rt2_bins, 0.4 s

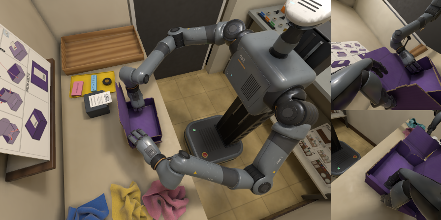R 581 -163 39, -3 -35 -94, -2 94 -35, 5, tips 17 37 123, 25 59 124, 6 59 123, -13 57 120. L 623 89 145, 27 -56 -78, -34 71 -62, 67, tips 17 -5 124, 27 -88 125, 6 -88 124, -16 -89 121. Base. Camera 617 345 857, -17 -46 -87, -96 29 4

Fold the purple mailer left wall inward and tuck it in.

0 128 128 129 127 128 129 255 128 128 128 128 128 128 128 129 129 128 128 128 117 107 131 124 126 158 80 127 127 128 128 128 128 128 128 128 128 128 128 128 128 128
